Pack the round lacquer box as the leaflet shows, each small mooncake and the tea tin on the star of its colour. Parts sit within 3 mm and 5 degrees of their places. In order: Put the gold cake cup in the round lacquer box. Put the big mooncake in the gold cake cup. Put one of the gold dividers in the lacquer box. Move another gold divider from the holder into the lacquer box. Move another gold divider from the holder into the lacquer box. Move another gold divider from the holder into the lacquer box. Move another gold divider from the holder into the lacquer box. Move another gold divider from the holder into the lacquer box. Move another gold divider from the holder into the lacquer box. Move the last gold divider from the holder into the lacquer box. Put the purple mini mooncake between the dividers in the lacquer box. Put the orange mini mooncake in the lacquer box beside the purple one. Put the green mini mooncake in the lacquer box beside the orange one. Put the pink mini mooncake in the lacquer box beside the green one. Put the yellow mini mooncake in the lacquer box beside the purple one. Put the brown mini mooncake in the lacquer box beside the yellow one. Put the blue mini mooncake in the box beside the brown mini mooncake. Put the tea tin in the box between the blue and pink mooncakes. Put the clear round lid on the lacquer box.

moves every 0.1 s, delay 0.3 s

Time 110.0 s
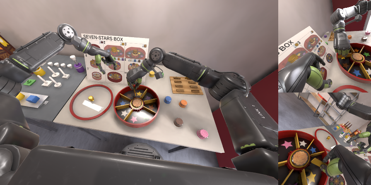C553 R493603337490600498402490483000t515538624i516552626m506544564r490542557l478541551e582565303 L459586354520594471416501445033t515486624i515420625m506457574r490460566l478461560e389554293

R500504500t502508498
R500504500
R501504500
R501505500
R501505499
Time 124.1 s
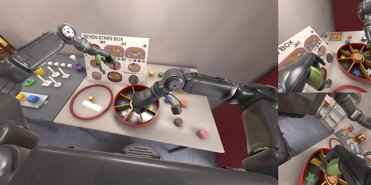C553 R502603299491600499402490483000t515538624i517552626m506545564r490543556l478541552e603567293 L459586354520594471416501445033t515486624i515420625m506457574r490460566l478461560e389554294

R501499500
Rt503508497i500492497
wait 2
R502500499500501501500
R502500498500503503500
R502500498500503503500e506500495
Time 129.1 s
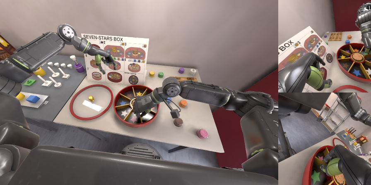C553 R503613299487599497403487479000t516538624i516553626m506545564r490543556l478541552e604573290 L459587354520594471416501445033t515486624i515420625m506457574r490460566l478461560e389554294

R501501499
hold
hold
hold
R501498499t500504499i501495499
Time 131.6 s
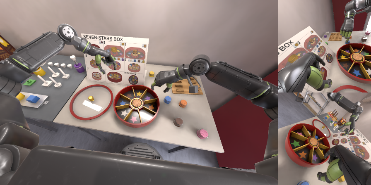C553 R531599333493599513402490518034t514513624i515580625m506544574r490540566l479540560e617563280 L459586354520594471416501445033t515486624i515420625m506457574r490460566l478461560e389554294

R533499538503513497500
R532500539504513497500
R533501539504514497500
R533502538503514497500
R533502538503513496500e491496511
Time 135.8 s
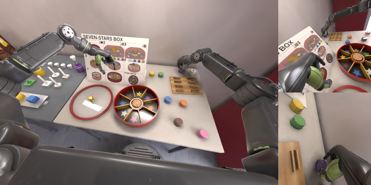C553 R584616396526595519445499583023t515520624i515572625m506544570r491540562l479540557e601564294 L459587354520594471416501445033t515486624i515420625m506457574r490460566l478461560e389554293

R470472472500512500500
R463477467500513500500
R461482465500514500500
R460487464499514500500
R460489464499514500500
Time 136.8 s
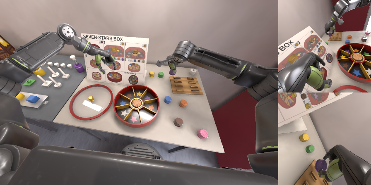C553 R552596367533594506484499599023t515520624i515572625m506544568r491541561l479540555e604552294 L459586354520594471416501445033t515486624i515420625m506457574r490460566l478461560e389554293

R459500463499514500500e463500518
R459503463499513500500e459489518
R460504463499513500500e456479515 Le501500501
R465507466499514500500e455477512
R470508472500514500500e459477508
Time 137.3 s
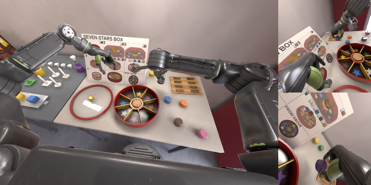C553 R530596347533594497509500600023t515520624i515572625m506544568r491541561l479540555e588553303 L459587354520594471416501445033t515486624i515420625m506457574r490460566l478461560e389555293

R480511480500511500500e467484504
R488511488499509500500e479491502
R495506494499505501500e489496501
R499501498e495500501
Re500501500
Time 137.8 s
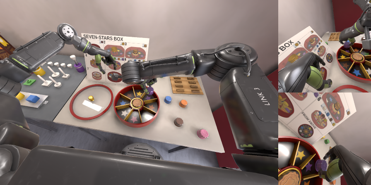C553 R514600332532594489532500595023t515520624i515572625m506544568r491541561l479540555e567541308 L460586354520594471416501445033t515486624i515420625m506457574r490460566l478461560e389554294

hold
hold
hold
hold
hold
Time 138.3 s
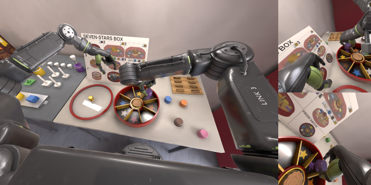C553 R513602331531594488534501594023t515520624i515572625m506544568r491541561l479540555e564540308 L459586354520594471416501445033t515486624i515420625m506457574r490460566l478461560e389554293

R502499499
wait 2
R501499499
hold
R501502499
R501508498e496502501
R501514498e495497500
R501518499e495499500
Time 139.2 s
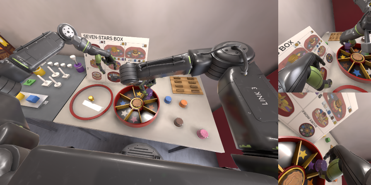C553 R513602331531594488534501594023t515520624i515572625m506544568r491541561l479540555e565540308 L459586354520594471416501445033t515486624i515420625m506457574r490460566l478461560e389554293

R501519498
R500516499
R500514499
R501509499
R501505498
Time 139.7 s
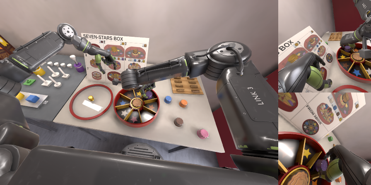C553 R513610331531594488534501594023t515520624i515572625m506544568r491541561l479540555e563541308 L459586354520594471416501445033t515486624i515420625m506457574r490460566l478461560e389554293

hold
R501499499
hold
hold
Rt500502500i501497500
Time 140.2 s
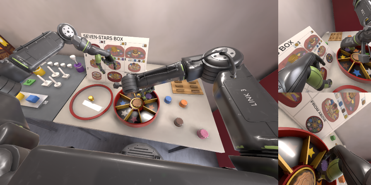C553 R513615331531594487534501594022t514520624i515572625m506544568r491541561l479540555e562544309 L460586354520594471416501445033t515486624i515420625m506457574r490460566l478461560e389554294

Rt500501500i500501500
Rt500498500i500502500
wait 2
Ri500501500m500500501r500500501l500500501
Rm500500503r500500502l500500502
Ri500501500m500500504l500499502
R501497499t501500500m500500504r499500502l500499502
R501494499r499500502l500500502
R501488499m500500502
R500482499r500500502
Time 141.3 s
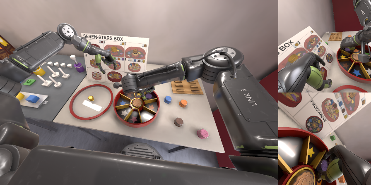C553 R513615331531594487534501594026t514518624i515575625m506544572r491541563l478539557e562544309 L460586354520594471416501445033t515486624i515420625m506457574r490460566l478461560e389554293

R502478501500499502500t500495500i500505500l501500501
R506476506501497505500
R513476515503496508500e528484494 L506498497
R520477527504494511500 L514496495
R526482535504493513500 L526495492
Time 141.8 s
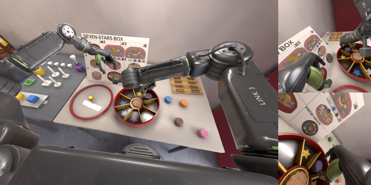C553 R514606332529595488533502594029t515516624i515577625m506544574r490541566l479539559e564540308 L460586354520594471416501445033t515486624i515420625m506457574r490460566l478461560e389554293

R529488538503492513500 L538496489
R529493540503492513500 L547497485
R528496540503493513500e536510485 L550499484
R528499541503493513500e530511486 L551500484
R528503541503492514500e526515487 L551500484
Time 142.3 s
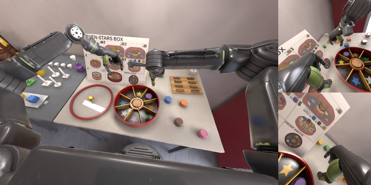C553 R525598350509600497521501598033t515514624i515580625m506544574r490541566l479539560e585537303 L472585351520594471416501446033t515487624i515420625m506457574r490460566l478461560e392554296

R529507540502492514500 L551501484
R528511539501493514500 L551503484e528497519
R524516536501493514500 L551503483e531495519
R520520530501493514500 L551503484e533497518
R514521520501494513500 L551505484e538499518
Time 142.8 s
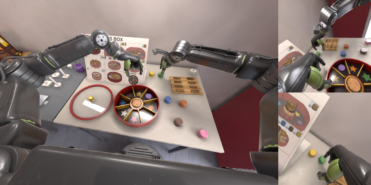C553 R539599373484599500507501600033t515514624i515580625m506544574r490541566l479539560e601544296 L500586343520594471416501446033t515487624i515420625m506457574r490460566l478461560e402554306

R508519511501495511500 L550506484
R503514504501496507500 L550507484
L549508484
R499500499 L549511484e544500509
L548513484
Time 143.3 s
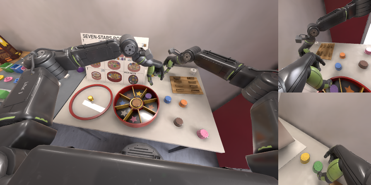C553 R546609385462593498495500600033t515514624i515580625m506544574r490541566l479539560e602556294 L528589334519594471416501446033t515487624i515420625m506457574r490460566l478461560e421551315

L547515485
L546521486
L541523487
L532527489
L521526493
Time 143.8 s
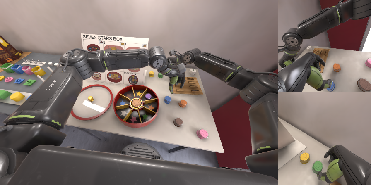C553 R546610385461592499494499600033t515514624i515580625m506544574r490541566l479539560e602558294 L554597326519594471416500446033t515487624i515420625m506457574r490460566l478461560e445553320

L510523496500499500500e514510497
L503515498
L500506499
L499500499
hold
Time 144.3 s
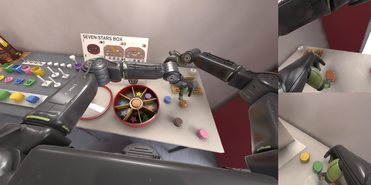C553 R546610385461592499494499600033t515514624i515580625m506544574r490541566l479539560e602558294 L568610322519594471416500445033t515487624i515420625m506457574r490460566l478461560e460560318

hold
hold
hold
R497499498 L498498499
R496499498
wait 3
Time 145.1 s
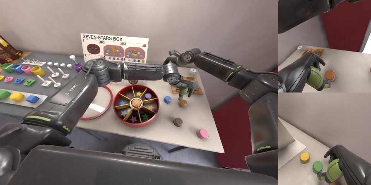C553 R546610385461592498494499600033t515514624i515580625m506544574r490541566l479539560e602558294 L568611322519594471416500445033t515487624i515420625m506457574r490460566l478461560e460561318

R502490496 L498505499
R508481492 L497511499
R519475483 L497513499
R529475474499500500500 L498512498t500495500i500505500
R537480467e533489469 L499509498
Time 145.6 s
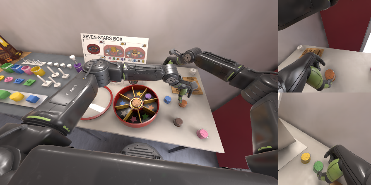C553 R546607384461592499494499600033t515514624i515580625m506544574r490541566l479539560e602557294 L567613322519594471416500445033t515487624i515420625m506457574r490460566l478461560e460561318

R541485465 L499505499t500495500i500505500
R541489464 Lt500496500i500505500
R541491464 Lt500496500i500505500
R541493463 Lt500496500i500505500
R541495463 Lt500499500i500502500
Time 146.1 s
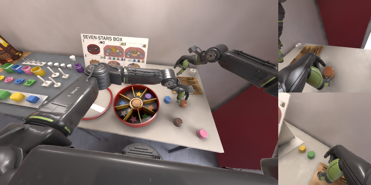C553 R565597369461592499494499600033t515514624i515580625m506544574r490541566l479539560e618552280 L567618322519594471416500445026t515482624i515425625m506457574r490460566l478461560e460565318

R541496463 Lt500496499i500504499m500500498r500500498l501500499
R541497464 Lm500500497r500500497l501500497
R539499467 Lt500495499i500505499m500500497
R534501470 Lm500500497r500500497l500500498
R525502477 Lm500500497r500499498l500499498
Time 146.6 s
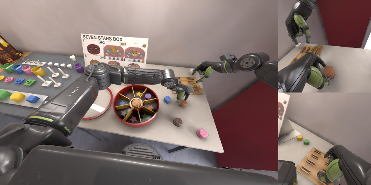C553 R588595350462592499494499600033t515514624i515580625m506544574r490541566l479539560e631552257 L567618323519594471416501445023t515480624i515428625m506456573r490460565l479461559e460565318

R516503485
R508502492
hold
hold
hold
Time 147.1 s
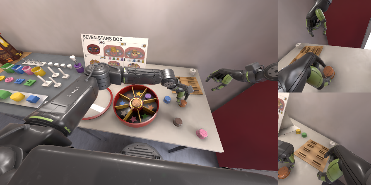C553 R603596338462592499494499600033t515514624i515580625m506544574r490541566l479539560e635552241 L567618323519594471416501445022t515480624i515429625m506456568r490459561l479460555e459565318

hold
L499495499
L499490499
L497481499500501499500
L492474498500502499500
L481468497500503500500
